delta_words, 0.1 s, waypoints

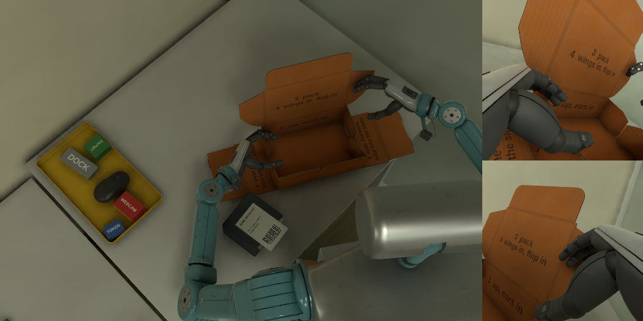R 321 1267 726, -74 67 7, -49 -61 62, 70, tips 15 4 125, 21 89 125, 4 89 126. L 80 1345 618, 94 28 17, 13 14 -98, 60, tips 25 -13 125, 21 -86 125, 8 -88 125. Base. Camera 2180, -1 92 40, 100 1 0

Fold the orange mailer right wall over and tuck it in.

R left 11 down 1 away 30 tipaway 0 open 1t500500500i500500500m500501499 L right 1 down 12 near 1 tipnear 1 open 3t490504500i500501500m496503501 B500500500
